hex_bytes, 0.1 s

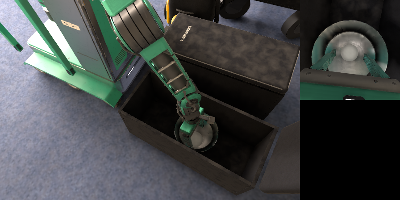R 109 1035 358, 16 98 -10, -54 0 -84, 104. Camera 1146, -10 88 47, 99 11 0

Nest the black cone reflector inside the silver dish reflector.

800800800800800800614
